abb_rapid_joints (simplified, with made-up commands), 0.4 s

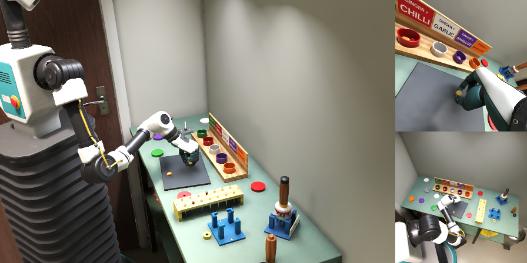R joints -13 23 113 -12 -85 69, 342 -414 38, 0 0 -100, 49 -87 0, 2, tips 15 34 124, 16 57 125, 6 44 70, -10 41 61, -20 39 55. Torso joints 443. Base. Camera -712 -1261 873, 71 54 -46, 58 -81 -6
MoveAbsJ [-12.5,23.1,112.7,-12.0,-84.6,68.6], v10, fine, tool0;
g_MoveTo 2.0;
Set_thumb [15.3,33.6,124.1];
Set_index [16.4,57.1,125.2];
Set_middle [6.0,44.1,69.9];
Set_ring [-9.6,40.7,61.0];
Set_little [-20.5,39.2,55.3];
Set_torso [443.2];
Set_base [0.0,0.0,0.0];

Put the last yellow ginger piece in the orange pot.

MoveAbsJ [-3.6,32.5,105.1,-4.0,-92.6,78.5], v200, fine, tool0;
g_MoveTo 0.0;
Set_thumb [16.1,43.8,121.3];
Set_index [17.8,47.7,122.1];
Set_middle [6.0,44.1,66.0];
Set_ring [-9.6,41.1,57.8];
Set_little [-20.5,39.4,52.7];
